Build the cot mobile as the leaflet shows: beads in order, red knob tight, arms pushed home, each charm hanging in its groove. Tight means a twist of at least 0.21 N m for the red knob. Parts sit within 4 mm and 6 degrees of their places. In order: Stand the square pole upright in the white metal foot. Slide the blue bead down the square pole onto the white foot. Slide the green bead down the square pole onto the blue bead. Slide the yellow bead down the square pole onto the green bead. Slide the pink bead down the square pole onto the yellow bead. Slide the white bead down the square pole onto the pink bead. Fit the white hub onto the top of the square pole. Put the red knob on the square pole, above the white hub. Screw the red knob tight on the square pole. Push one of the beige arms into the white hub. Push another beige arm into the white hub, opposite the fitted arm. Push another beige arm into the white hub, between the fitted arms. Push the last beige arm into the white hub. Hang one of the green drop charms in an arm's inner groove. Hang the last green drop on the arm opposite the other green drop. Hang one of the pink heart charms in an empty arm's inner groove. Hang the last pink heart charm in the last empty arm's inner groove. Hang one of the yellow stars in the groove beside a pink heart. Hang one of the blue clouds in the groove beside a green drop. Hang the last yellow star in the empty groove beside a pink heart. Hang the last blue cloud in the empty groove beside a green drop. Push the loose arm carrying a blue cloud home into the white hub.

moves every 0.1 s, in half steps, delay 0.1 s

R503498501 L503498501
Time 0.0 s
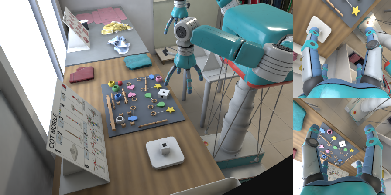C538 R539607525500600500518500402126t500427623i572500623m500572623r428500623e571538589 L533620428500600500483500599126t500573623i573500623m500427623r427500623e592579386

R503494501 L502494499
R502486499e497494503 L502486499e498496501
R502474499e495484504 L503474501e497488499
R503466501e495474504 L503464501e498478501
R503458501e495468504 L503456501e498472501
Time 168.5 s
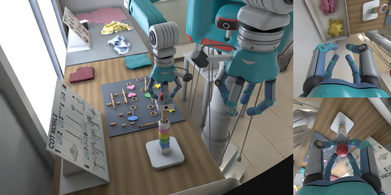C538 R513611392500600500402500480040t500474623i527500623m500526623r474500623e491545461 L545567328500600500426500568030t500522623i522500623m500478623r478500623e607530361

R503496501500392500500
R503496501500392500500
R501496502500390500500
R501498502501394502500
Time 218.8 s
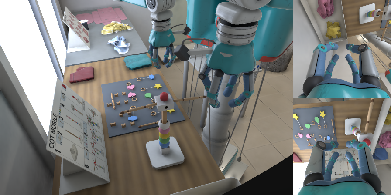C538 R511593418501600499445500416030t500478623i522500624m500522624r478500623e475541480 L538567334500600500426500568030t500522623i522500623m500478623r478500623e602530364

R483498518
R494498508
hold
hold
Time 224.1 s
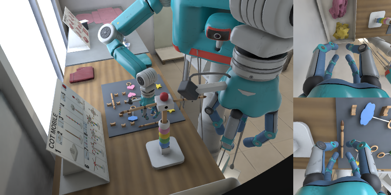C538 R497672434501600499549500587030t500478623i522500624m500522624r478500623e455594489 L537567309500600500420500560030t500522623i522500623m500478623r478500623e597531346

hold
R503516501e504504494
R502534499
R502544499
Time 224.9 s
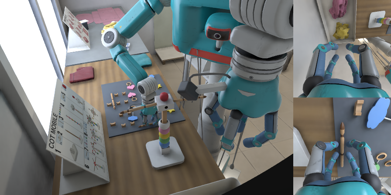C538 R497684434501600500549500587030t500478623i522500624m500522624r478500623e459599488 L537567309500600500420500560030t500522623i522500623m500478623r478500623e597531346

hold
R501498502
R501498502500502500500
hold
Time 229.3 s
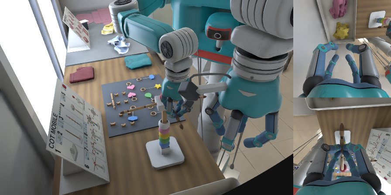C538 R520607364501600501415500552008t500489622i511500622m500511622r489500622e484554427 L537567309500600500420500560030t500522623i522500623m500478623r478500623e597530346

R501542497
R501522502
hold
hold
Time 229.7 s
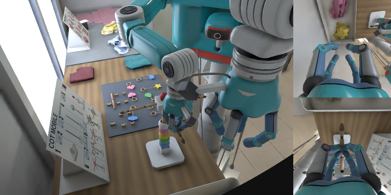C538 R521617361500600500413500550008t500489622i511500622m500511622r489500622e487559426 L537567309500600500420500560030t500522623i522500623m500478623r478500623e597530346

hold
R494496506500504500500
R489494512500508500500
R490494514500508500500
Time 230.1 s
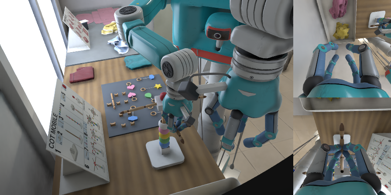C538 R520617362500600500415500552008t500489622i511500622m500511622r489500622e486559426 L537567309500600500420500560030t500522623i522500623m500478623r478500623e597530346

R494494515502506499500
R497496516
R499498515
R499498515
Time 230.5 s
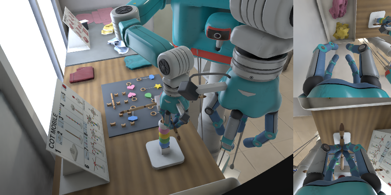C538 R518617365501600500416500555008t500489622i511500622m500511622r489500622e482559428 L537567309500600500420500560030t500522623i522500623m500478623r478500623e597530346

R497496516
hold
hold
hold
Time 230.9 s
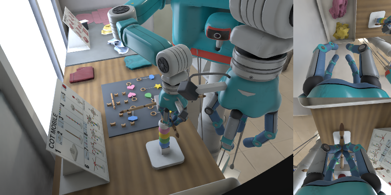C538 R518616367501600500416500555008t500489622i511500622m500511622r489500622e480559429 L536567309500600500420500560030t500522623i522500623m500478623r478500623e597530346

hold
R501498504
R499498511
R497498516
R497496516
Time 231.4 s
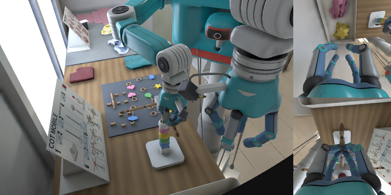C538 R518617368501600500416500555008t500489622i511500622m500511622r489500622e479559430 L537567309500600500420500560030t500522623i522500623m500478623r478500623e597530346

R499496515
R499496511
hold
hold
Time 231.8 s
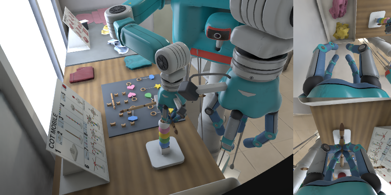C538 R517616370501600500416500555008t500489622i511500622m500511622r489500622e477559431 L537567309500600500420500560030t500522623i522500623m500478623r478500623e597530346

hold
R501498504500500500500t500506497i490500495m500490495r511500495
Rt500499500i499500500m500499500r501500500
Rt500499500i502500500m500502500r498500500
Rt500497500i503500500m500503500r497500500
Rt500497500i504500500m500504500r496500500
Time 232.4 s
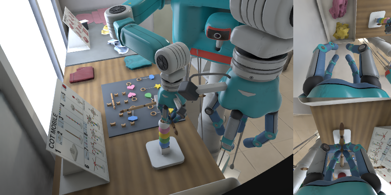C538 R517617370501600500416501555011t500487622i512500623m500512623r488500623e477559431 L537567309500600500420500560030t500522623i522500623m500478623r478500623e597530346

Rt500493500i508500500m500508500r492500500
Rt500493500m500509500r492500500
Rt500495501m500506501
Rt500497501i503500501r497500501
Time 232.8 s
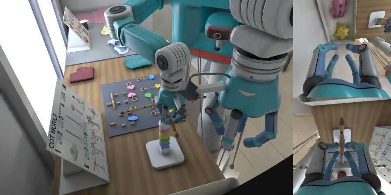C538 R517617370501600500416500555023t500481622i518500622m500518622r481500622e477559431 L537567309500600500420500560030t500522623i522500623m500478623r478500623e597530346

Ri502500501
hold
hold
R501486502
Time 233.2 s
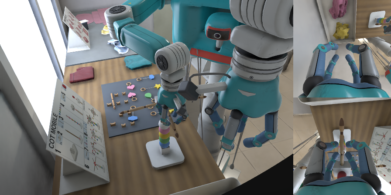C538 R517617370501600500416500555029t500479623i521500623m500521623r478500623e477559431 L537567309500600500420500560030t500522623i522500623m500478623r478500623e597530346

R501468502
R499448504
R497428510500504500500
R486432528500516500500
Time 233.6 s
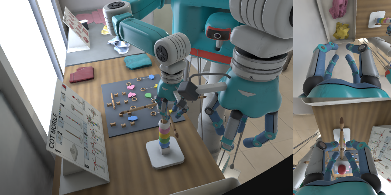C538 R517609371501600500417500555029t500478623i521500623m500521623r478500623e476556431 L537567309500600500420500560030t500522623i522500623m500478623r478500623e597530346

R472454554500532500500
R457478578500544500500
R446490595500554500500
R441496600500560500500
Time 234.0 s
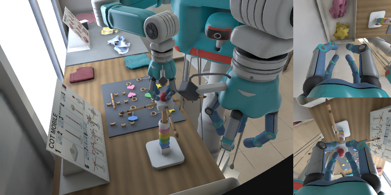C538 R509600384501600499434501575029t500478623i521500623m500521623r478500623e466551439 L537567309500600500420500560030t500522623i522500623m500478623r478500623e597530346

R440498603502562499500
R438498604502562499500
R435498600502562499500
R433498599502564499500
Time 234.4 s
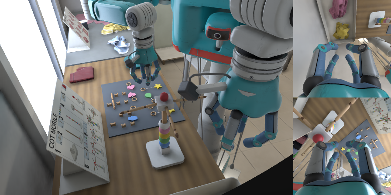C538 R495600406501600499476501597029t500478623i521500623m500521623r478500623e450551460 L537567309500600500420500560030t500522623i522500623m500478623r478500623e597530346

R430498598502564499500
R431502595501564502500
R433512595501564502500
R437528594502566499500
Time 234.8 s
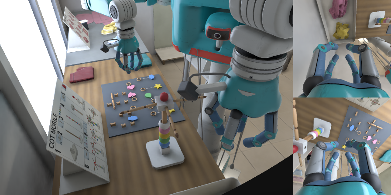C538 R480601427500600499524501597029t500478623i521500623m500521623r478500623e442549486 L537567309500600500420500560030t500522623i522500623m500478623r478500623e597530346

R444546589502566499500
R454564581500564500500
R462578574500562500500
R466588569501560502500
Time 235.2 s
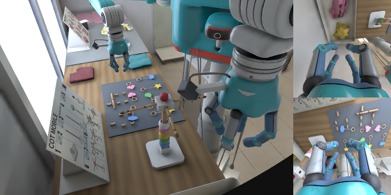C538 R468613446501600499568500573029t500478623i521500623m500521623r478500623e443547512 L537567309500600500420500560030t500522623i522500623m500478623r478500623e597530346

R468592566501560502500
R465592565500560500500
R464592563500560500500
R462592562500560500500
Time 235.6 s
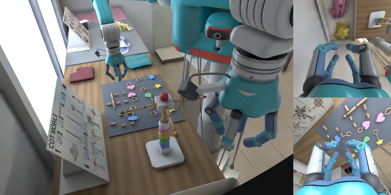C538 R460634460501600500594499535029t500478623i521500623m500521623r478500623e446549524 L537567309500600500420500560030t500522623i522500623m500478623r478500623e597530346

R461592558500560500500
R459594559501562502500
R459592559501562502500
R459584559500558500500e506528511
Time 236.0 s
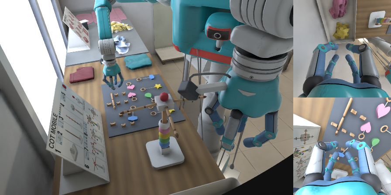C538 R451656473501600500599499488029t500478623i521500623m500521623r478500623e449556530 L537567309500600500420500560030t500522623i522500623m500478623r478500623e597530346

R464572555500550500500
R469554545501540502500
R478536533501528502500
R488518521498516501500
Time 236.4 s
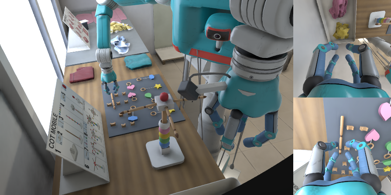C538 R444671484501600500589499454029t500478623i521500623m500521623r478500623e450562532 L537567309500600500420500560030t500522623i522500623m500478623r478500623e597531346

hold
R501498502501502502500
hold
hold
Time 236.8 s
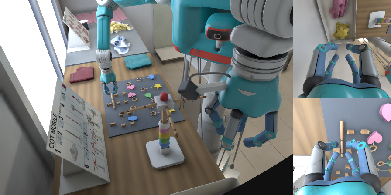C538 R443672485500600500586500450029t500478623i521500623m500521623r478500623e450563532 L537567309500600500420500560030t500522623i522500623m500478623r478500623e597531346

hold
R500516500
R500534500499498498500
R503546501
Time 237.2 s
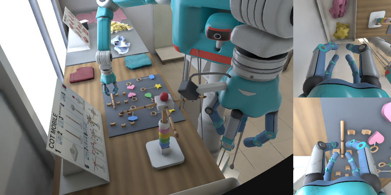C538 R443675485500600500587499450029t500478623i521500623m500521623r478500623e450564532 L537567309500600500420500560030t500522623i522500623m500478623r478500623e597531346

R503548501
R503542501
R501530502
R500514500
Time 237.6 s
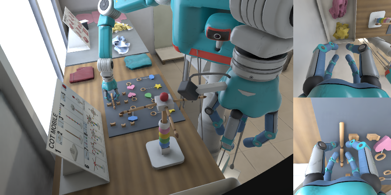C538 R443685485501600499587499450029t500478623i521500623m500521623r478500623e451573529 L537567309500600500420500560030t500522623i522500623m500478623r478500623e597531346

hold
Ri502500500
hold
Rt500505500i497500500m500496500r505500500
